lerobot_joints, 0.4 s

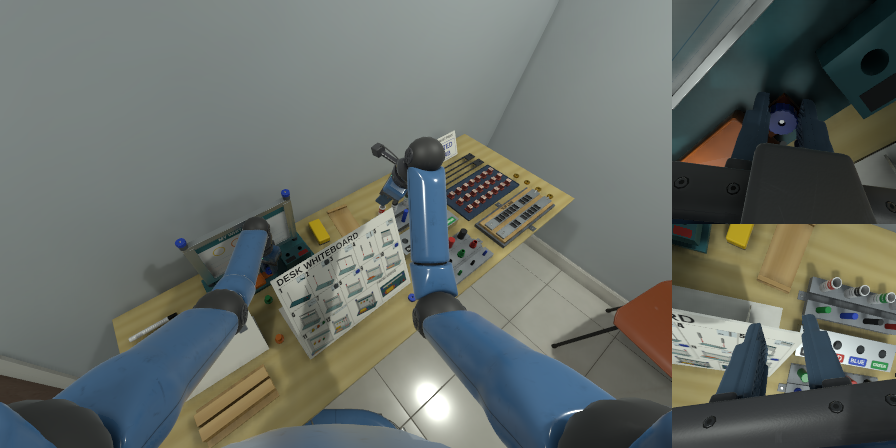R joints -4 33 97 10 -106 128, 659 -136 349, 38 20 -90, 82 -52 23, 33. L joints 1 33 41 0 -75 -18, 608 230 38, 0 0 -100, -29 -96 0, 26. Torso joints 749. Base. Head 0 52. Camera 106 0 918, 62 0 -78, 0 -100 0
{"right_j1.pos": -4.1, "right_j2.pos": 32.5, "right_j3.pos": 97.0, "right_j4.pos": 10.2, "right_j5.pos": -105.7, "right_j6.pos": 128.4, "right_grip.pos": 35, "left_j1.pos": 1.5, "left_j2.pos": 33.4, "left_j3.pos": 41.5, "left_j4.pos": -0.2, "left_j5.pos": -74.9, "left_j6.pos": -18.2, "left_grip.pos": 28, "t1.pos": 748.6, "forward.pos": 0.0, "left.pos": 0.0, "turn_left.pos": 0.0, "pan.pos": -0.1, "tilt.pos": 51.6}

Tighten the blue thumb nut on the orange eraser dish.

{"right_j1.pos": -4.1, "right_j2.pos": 32.5, "right_j3.pos": 97.1, "right_j4.pos": 10.2, "right_j5.pos": -105.7, "right_j6.pos": 128.4, "right_grip.pos": 35, "left_j1.pos": 1.0, "left_j2.pos": 32.1, "left_j3.pos": 43.9, "left_j4.pos": -0.2, "left_j5.pos": -75.8, "left_j6.pos": -65.5, "left_grip.pos": 19, "t1.pos": 748.6, "forward.pos": 0.1, "left.pos": 0.0, "turn_left.pos": 0.0, "pan.pos": 0.0, "tilt.pos": 51.7}
